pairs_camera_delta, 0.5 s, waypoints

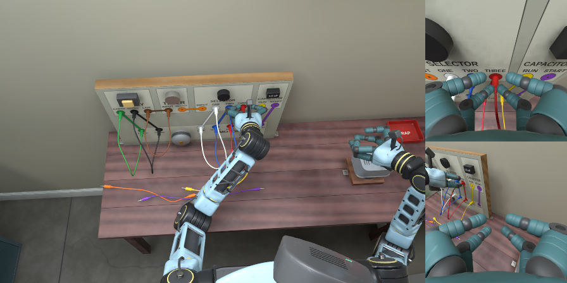R 432 -16 968, -49 -48 72, 84 -49 25, 25, tips 19 -21 109, 19 21 110, -19 17 131, -19 -16 131. L 107 -111 1098, -4 -55 83, 100 -4 2, 25, tips 19 20 109, 19 -21 109, -19 -10 131, -19 9 131. Base. Camera 1996, 0 -46 -89

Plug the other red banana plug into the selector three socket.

R: position x=+0 y=-5 z=+6 rotation rx=-0.2 ry=+0.0 rz=+0.0 grip=+1 thumb thumb_x=+0 thumb_y=+0 thumb_z=+0 index index_x=+0 index_y=+0 index_z=+0 middle middle_x=+0 middle_y=+0 middle_z=+0 ring ring_x=+0 ring_y=+0 ring_z=+1 | L: position x=-2 y=-16 z=+12 rotation rx=+1.4 ry=-0.2 rz=-0.2 grip=-1 thumb thumb_x=+0 thumb_y=-1 thumb_z=-1 index index_x=+0 index_y=+0 index_z=+0 middle middle_x=+0 middle_y=+14 middle_z=-7 ring ring_x=+0 ring_y=-6 ring_z=-3 | base forward=+1 left=+0 turn_left=+0.0
